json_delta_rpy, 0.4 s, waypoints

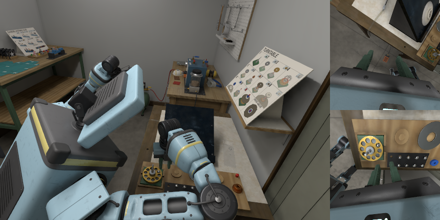R 412 -173 138, 0 0 -100, 86 -51 -1, 26. L 484 272 280, 38 -19 -91, -42 -91 1, 65. Base. Camera 26 -569 756, 58 64 -51, 77 -63 8

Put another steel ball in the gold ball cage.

{"right": {"position": {"x": -10.9, "y": -45.7, "z": -35.2}, "rotation": {"roll": -0.4, "pitch": 0.1, "yaw": -13.8}}, "left": {"position": {"x": 0.0, "y": 0.1, "z": 0.0}, "rotation": {"roll": -0.2, "pitch": -0.1, "yaw": 0.0}}, "base": {"forward": -0.1, "left": 0.0, "turn_left": 0.0}}
